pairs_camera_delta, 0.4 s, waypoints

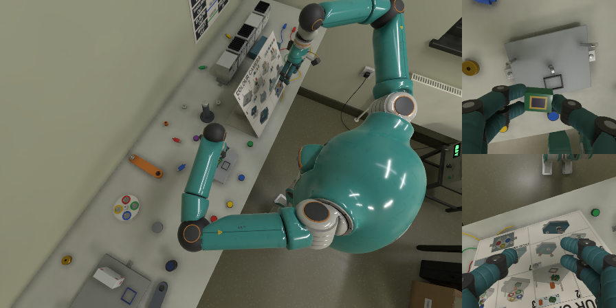R 237 -315 851, -1 39 92, -66 69 -30, 50, tips 0 -34 146, 12 33 147, -12 33 147. L -55 26 893, -1 38 92, 67 -68 29, 27, tips 0 22 145, 12 -22 146, -12 -23 146. Base. Camera 969, 2 -39 -92

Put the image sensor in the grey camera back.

R: position x=+0 y=+0 z=+0 grip=+1 thumb thumb_x=+0 thumb_y=+0 thumb_z=+0 index index_x=+0 index_y=+0 index_z=+0 middle middle_x=+0 middle_y=+0 middle_z=+0 | L: position x=+39 y=+10 z=+54 rotation rx=+0.0 ry=-5.5 rz=-13.9 grip=-15 thumb thumb_x=+0 thumb_y=-11 thumb_z=-4 index index_x=+0 index_y=+9 index_z=-3 middle middle_x=+0 middle_y=+10 middle_z=-3
